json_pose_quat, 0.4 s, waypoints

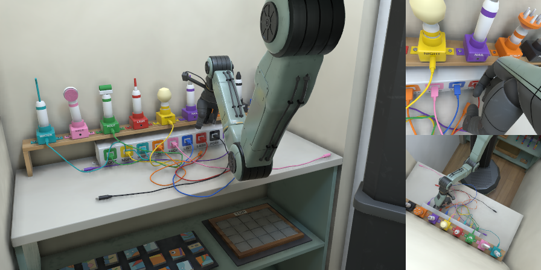R 544 -368 108, 16 28 -95, 42 -89 -19, 7, tips 22 38 128, 24 75 130, 8 52 90, -13 48 80. Base. Camera -127 633 533, 51 -79 -35, -84 -54 -2
{"arm": {"position": [0.544, -0.368, 0.108], "rotation": [0.123, -0.965, -0.203, -0.109], "gripper": 0.007, "thumb": [0.022, 0.038, 0.128], "index": [0.024, 0.075, 0.130], "middle": [0.008, 0.052, 0.090], "ring": [-0.013, 0.048, 0.080]}, "base": [0.000, 0.000, 0.000]}

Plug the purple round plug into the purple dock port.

{"arm": {"position": [0.493, -0.381, 0.070], "rotation": [0.111, -0.889, -0.425, -0.130], "index": [0.023, 0.076, 0.131], "middle": [0.008, 0.053, 0.089]}}
